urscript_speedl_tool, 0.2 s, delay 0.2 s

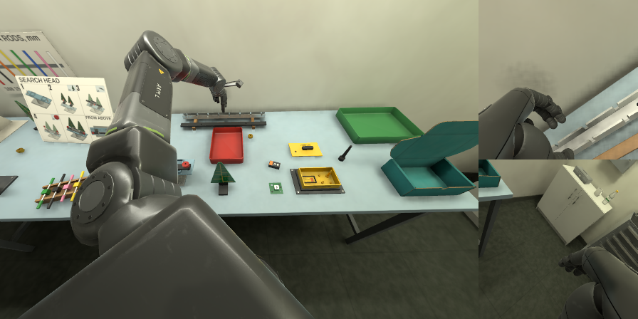R 555 290 -231, 0 100 1, 92 0 39, 96, tips 15 -12 123, 21 106 124, 4 106 125, -13 107 122, -28 104 102. L -90 495 758, 0 100 -1, 1 -1 -100, 35, tips 15 -22 124, 24 -72 125, 6 -72 125, -10 -40 66, -21 -39 60. Base. Head 45 50. Camera 574, -1 78 63, 100 1 0

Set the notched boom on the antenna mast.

speedl(in_tool([-0.004, 0.004, 0.003, 0.00, 0.00, 0.00]), a=5) # right
rq_move(0) # right
set_thumb([0.000, 0.000, 0.000]) # right
set_index([0.000, 0.000, 0.000]) # right
set_middle([0.000, 0.000, 0.000]) # right
set_ring([0.000, 0.000, 0.000]) # right
set_little([0.000, 0.000, 0.000]) # right
speedl(in_tool([0.001, -0.001, -0.001, 0.01, 0.00, -0.02]), a=5) # left
rq_move(160) # left
set_thumb([0.000, 0.000, 0.000]) # left
set_index([0.000, 0.000, 0.000]) # left
set_middle([0.000, 0.000, 0.000]) # left
set_ring([0.000, 0.000, 0.000]) # left
set_little([0.000, 0.000, 0.000]) # left
set_base([0.000, 0.000, 0.00])
set_head([0.00, 0.00])
